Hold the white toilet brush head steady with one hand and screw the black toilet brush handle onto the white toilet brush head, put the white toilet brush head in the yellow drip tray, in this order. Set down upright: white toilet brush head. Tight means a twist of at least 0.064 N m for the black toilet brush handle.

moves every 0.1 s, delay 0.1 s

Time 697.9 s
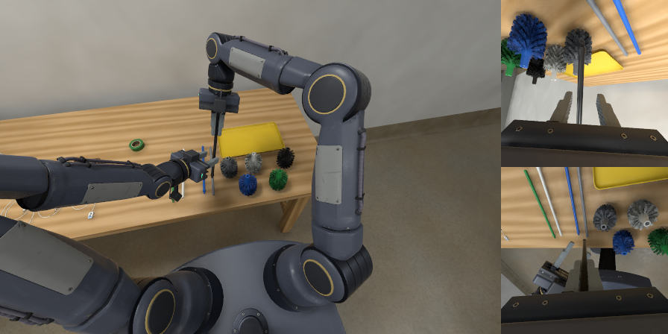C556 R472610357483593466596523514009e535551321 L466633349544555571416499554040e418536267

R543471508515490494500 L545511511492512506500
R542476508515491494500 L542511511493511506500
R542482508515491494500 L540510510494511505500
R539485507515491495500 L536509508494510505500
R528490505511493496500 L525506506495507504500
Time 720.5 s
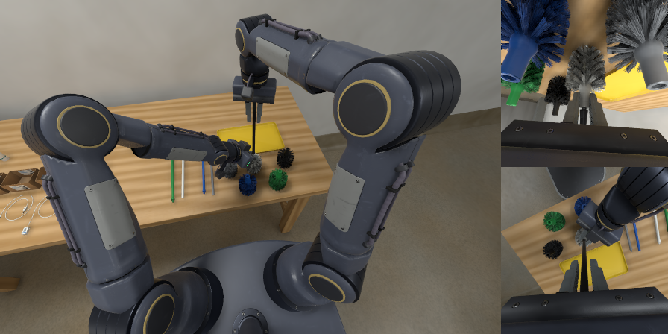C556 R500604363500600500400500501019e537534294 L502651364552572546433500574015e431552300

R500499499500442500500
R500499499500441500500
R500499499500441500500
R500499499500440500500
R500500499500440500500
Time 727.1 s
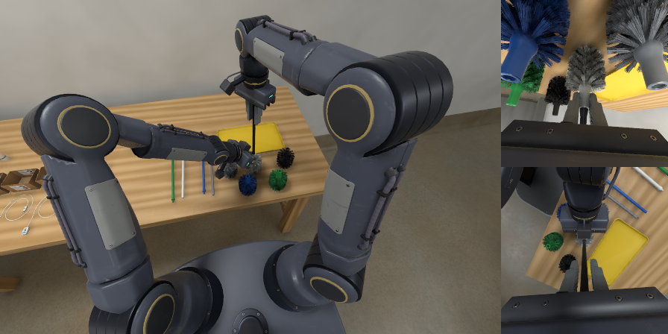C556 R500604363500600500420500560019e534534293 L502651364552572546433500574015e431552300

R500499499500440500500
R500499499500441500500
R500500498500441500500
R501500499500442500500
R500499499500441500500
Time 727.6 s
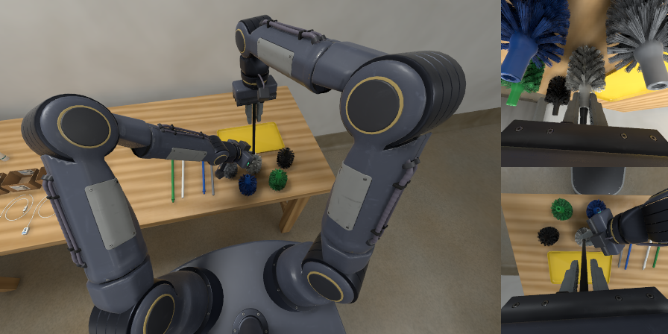C556 R500604363500600500408500461019e540535296 L502651364552572546433500574015e431552300

R500499499500441500500
R500499498500442500500e504502505
R500500498500442500500
R500499499500441500500
R500500499500442500500
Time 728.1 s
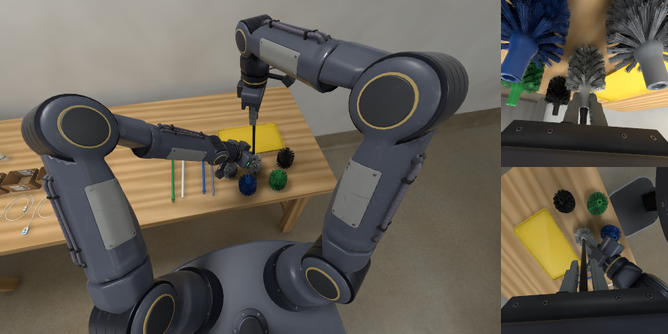C556 R500604363500600500489500401019e544536298 L502651364552572546433500574015e431552300

R500499499501442500500
R500499499501441500500
R500499499500441500500
R500500499500446500500
R500500499500464500500
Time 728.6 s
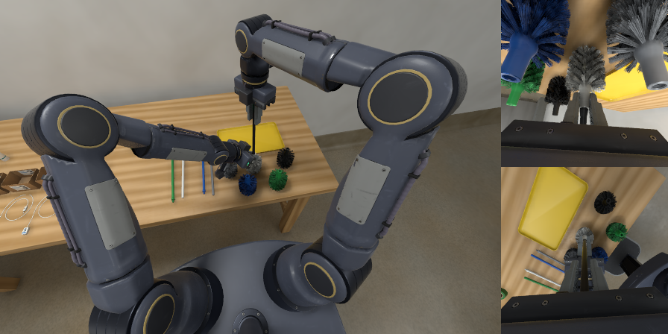C556 R500604363500600500580500440019e548537301 L502651364552572546433500574015e431552300

R500499498500485500500
hold
R500499499500500500494
hold
hold
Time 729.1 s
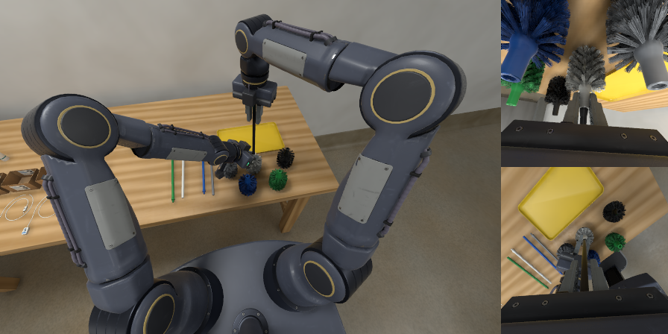C556 R500604363500600500591500459019e549538302 L502651364552572546433500574015e431552300

R500500499501501500494
R500500499501501500496
R500499499500500500497
hold
R500499499500500500497
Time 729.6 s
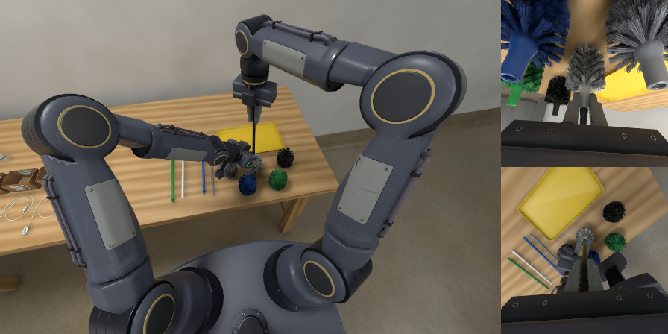C556 R501604363500600500591500459009e549538302 L502651364552572546433500574015e431552300

R500499498500504500500
R500499498500523500500
R500499499500544500500
R499499499500557500500
R499499499500560500500
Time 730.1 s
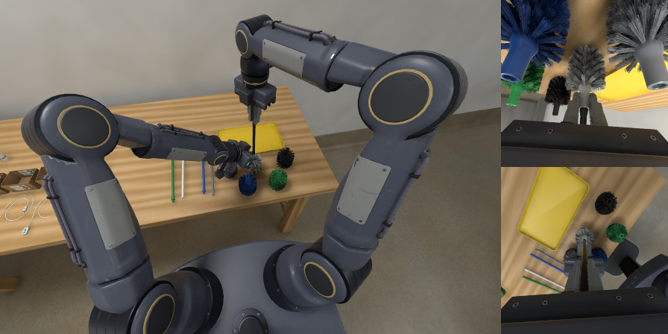C556 R501604363500600500567500426009e548537301 L502651364551572546433500574015e431552300

R499499498500559500500
R500499498500558500500
R500499498500559500500e489497494
R500499499500559500500
R499499499500559500500
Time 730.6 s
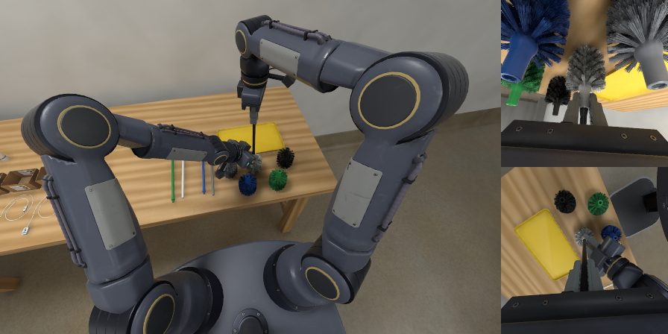C556 R501604363500600500469500405009e544536298 L502651364552572546433500575015e431552300

R500499499500559500500
R500499499500559500500
R500499498500560500500
R500499498500560500500
R500499498500559500500
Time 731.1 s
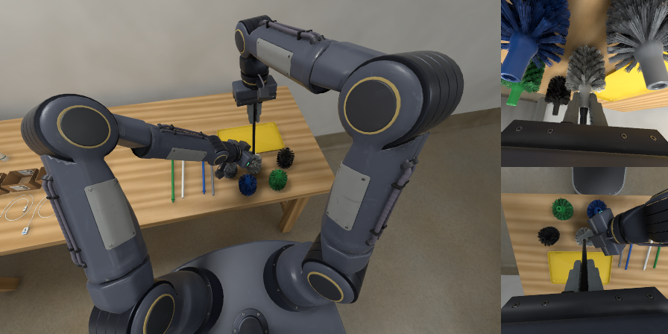C556 R500604363500600500402500479009e539535296 L502651364552572546433500574015e431552300

R500499499500559500500
R500499499500559501500e485500495
R500499499500560501500
R499499498500558500500
R499499498500559500500
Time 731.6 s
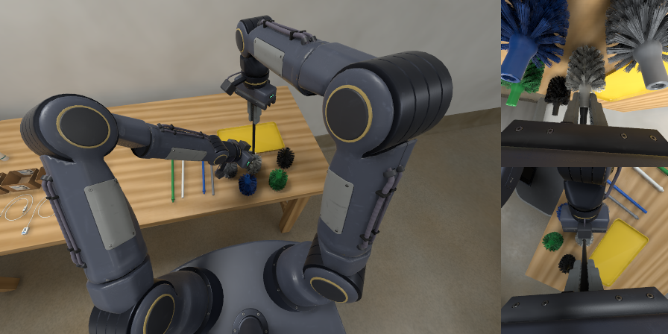C556 R501604363500600500433500574009e533534292 L502651364552572546433500574015e431552300

R499499498500559500500
R500499499500559501500
R500499499500558501500
R501499499500559500500
R500499499500555500500
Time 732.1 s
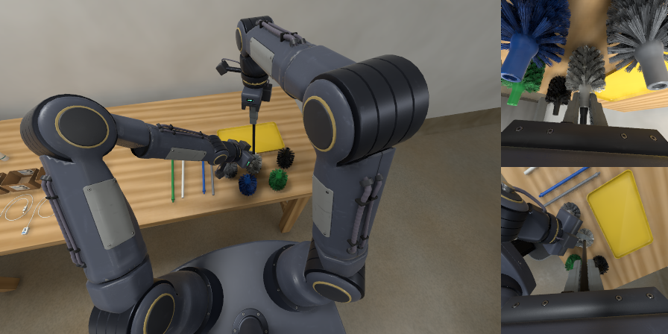C556 R500604363500600500530500595010e526534290 L502651364552572546434500575015e430552300

R500499498500537500500
R500499498500516500500
hold
hold
R500499499499500500521
hold
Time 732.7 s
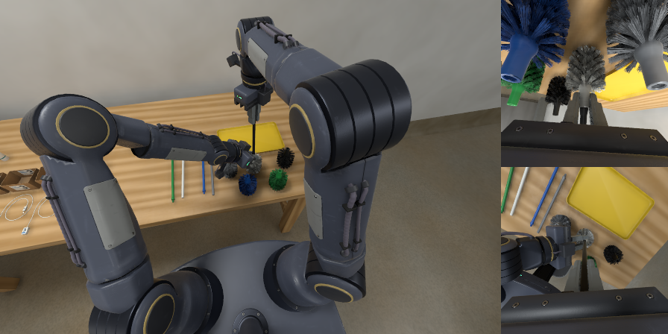C556 R500604363500600501567500574009e522535288 L502651364552572546434500575015e431552300

hold
hold
R501499498
hold
R501499498500500500530
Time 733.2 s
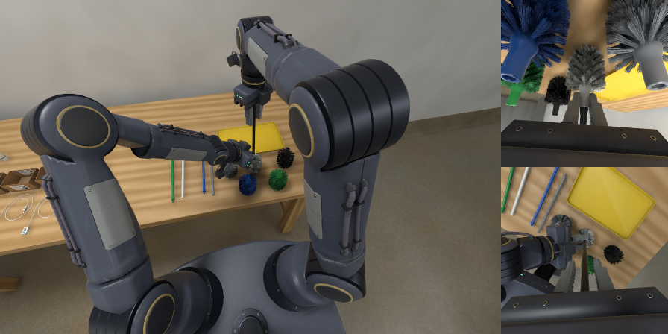C556 R500604363500600500567500574030e522535288 L502651364552572546433500574015e431552300

R504498495
R510497491
R519494484
R527492478 L501498499
R535493474 L500489499
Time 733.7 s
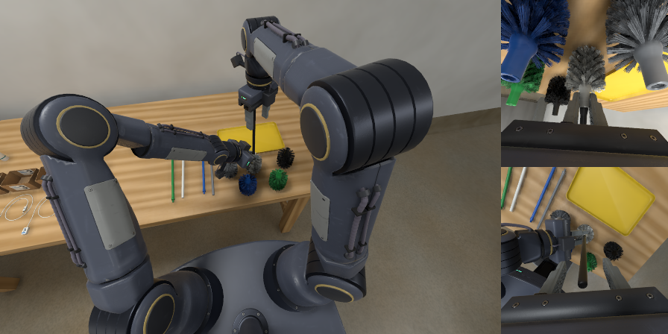C556 R505603360500600500567500574060e526533285 L502651364552572546433500574015e431552300

R541494471 L500478501
R546496469e546493474 L499474511e472508500
R547497470 L498477523e470519510
R545498472 L496486536e474529519
R543498473 L495494545e482535524
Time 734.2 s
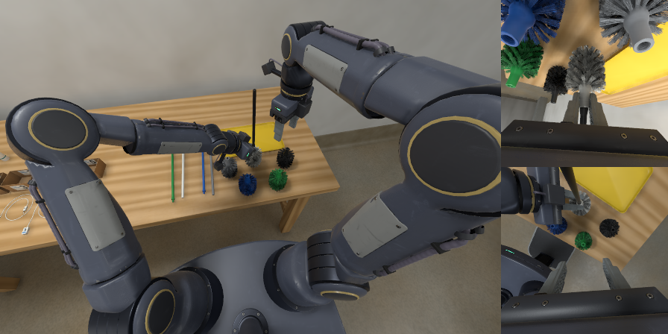C556 R525601346499600500567500574060e549529272 L501642369551572546433500574015e422555300

R533499479 L496499549e490538525
R522500486 L496499549e497538524
R511499492 L494499551e503538524
R504498496 L494500548e507536522
L496508535
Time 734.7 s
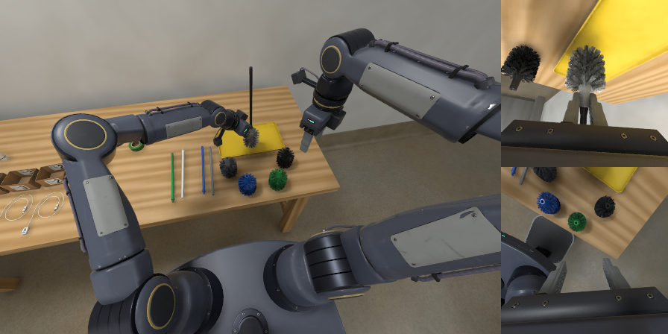C556 R540601337499600500567500574060e580537270 L498641394552572546433500575015e417574312

L498518519
L499519507
L499515501
L499510499
L500507499
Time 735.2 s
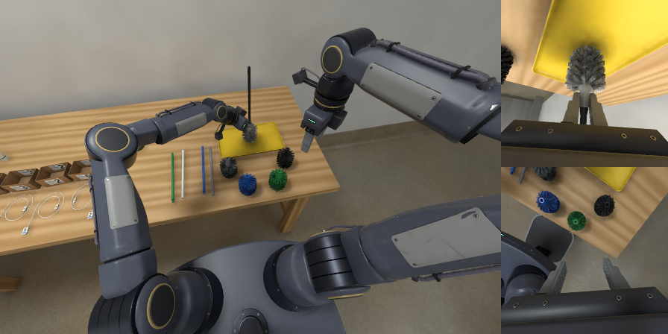C556 R540601337500600500567500574060e580537270 L497648404552572546433500575015e419585318

hold
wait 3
R499500498
R499499497
R499499497
hold
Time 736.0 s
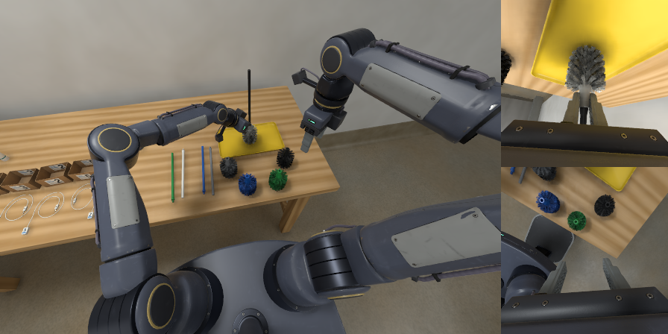C556 R540601337500600500567500574060e580537270 L498650404552572546433500575015e420586319

hold
L500500499500500500515
hold
hold
hold
L499498499500500500530
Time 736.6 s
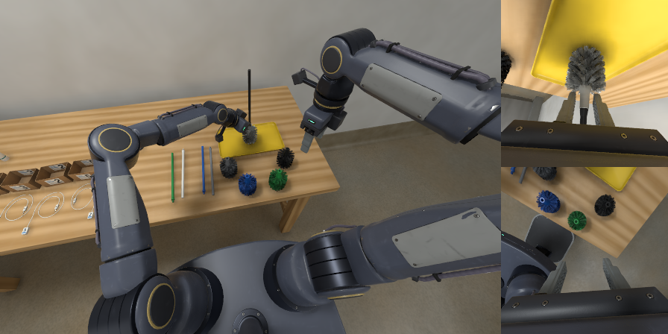C556 R540601337500600500567500574060e581537270 L498650404552572546433500575030e420586319

L498496497
L496493496
L492489492
L489484489
L485478486
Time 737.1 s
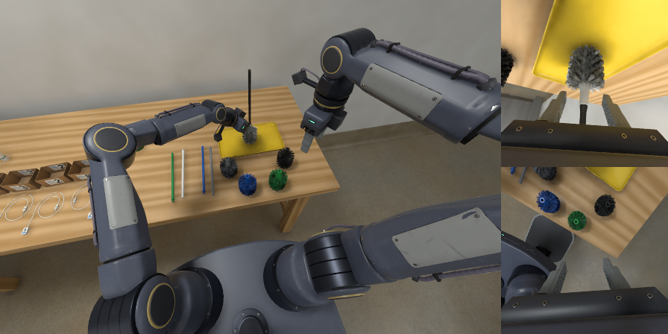C556 R540601337500600500567500574060e581537270 L496648403552572546433500575060e418584317

L483472484
L480467482
L479462480
L480463480
L482466483e483485480
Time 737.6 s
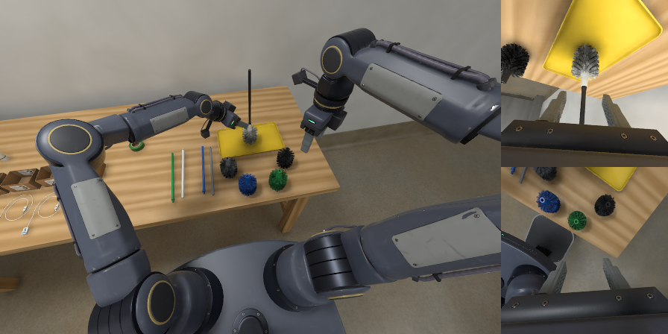C556 R540601337500600500567500574060e581537270 L487633395552572546433500574060e409572308

L486474487e487490485
L490483491e492494490
L496492495e496497495
Le499500499
hold
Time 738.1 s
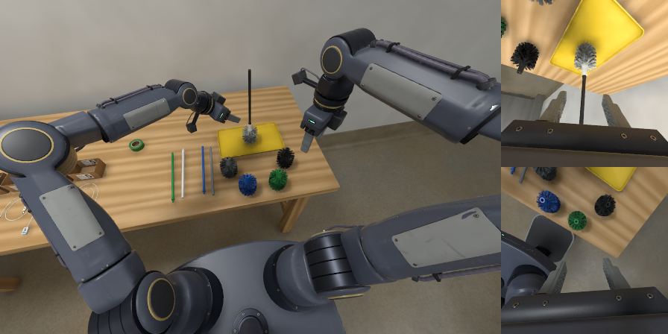C556 R540601337500600500567500574060e581537270 L481622389552572546433500574060e404567301

L500499499
hold
hold
hold
hold
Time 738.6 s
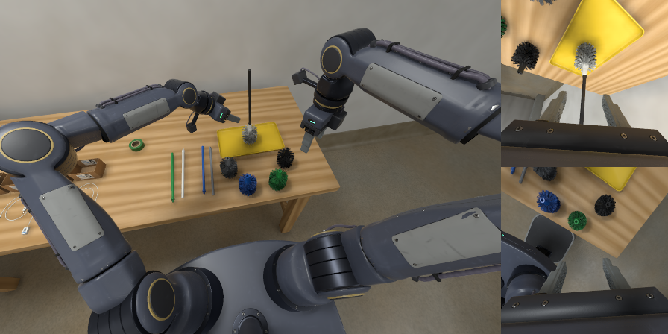C556 R540601337500600500567500574060e581537270 L481622389552572546433500575060e404567301

hold
hold
hold
hold
hold
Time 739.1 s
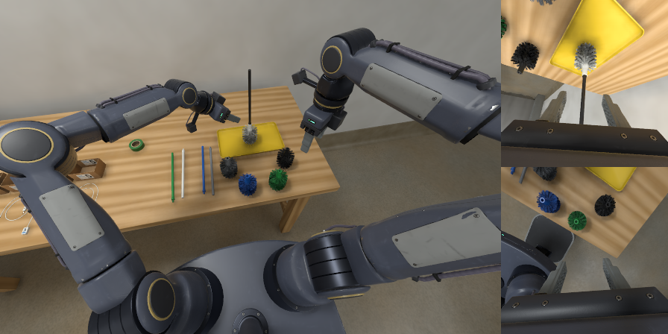C556 R540601337500600500567500574060e581537270 L481622389552572546433500575060e404567301

done
